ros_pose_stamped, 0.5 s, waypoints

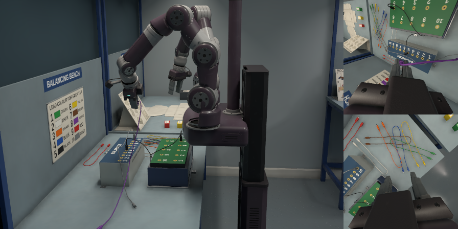R 242 -452 330, 21 -14 -97, -57 -82 -1, 50. L 359 22 360, 2 -58 -81, 6 81 -58, 10. Base. Camera 9 1536 696, 12 -96 -24, -99 -12 -2
right_pose: {position: {x: 0.2418, y: -0.4515, z: 0.3301}, orientation: {x: 0.946, y: -0.299, z: 0.122, w: 0.036}}
right_gripper: {position: 0.0498}
left_pose: {position: {x: 0.3590, y: 0.0221, z: 0.3596}, orientation: {x: 0.024, y: 0.952, z: -0.305, w: 0.017}}
left_gripper: {position: 0.0102}
base: {forward: 0.0000, left: 0.0000, turn_left: 0.000}

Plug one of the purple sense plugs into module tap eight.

right_pose: {position: {x: 0.2413, y: -0.4521, z: 0.3303}, orientation: {x: 0.946, y: -0.299, z: 0.123, w: 0.036}}
left_pose: {position: {x: 0.2882, y: -0.0815, z: 0.3292}, orientation: {x: -0.281, y: 0.916, z: -0.259, w: -0.119}}
left_gripper: {position: 0.0002}
base: {forward: 0.0001, left: 0.0001, turn_left: 0.000}
